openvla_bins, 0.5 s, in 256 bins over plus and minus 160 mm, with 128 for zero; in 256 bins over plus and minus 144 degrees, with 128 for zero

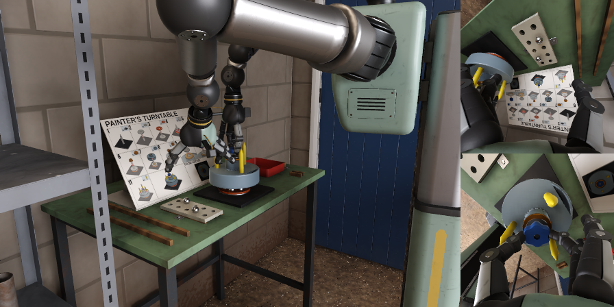R 12 -18 1195, 2 97 23, -32 -22 92, 33, tips 0 -27 144, 23 78 145, 0 24 146, -23 77 145. L -97 26 978, -15 71 69, -92 14 -35, 122, tips 0 71 145, 23 -102 129, 0 -69 147, -23 -102 129. Base. Camera 425, -1 -97 -24

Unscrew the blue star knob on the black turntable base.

128 128 128 128 106 123 37 128 126 129 128 128 128 128 131 131 128 128 128 128 128 128 128 128 128 247 128 128 128 128 128 128 128 128 128 128 128 128 128 128 128
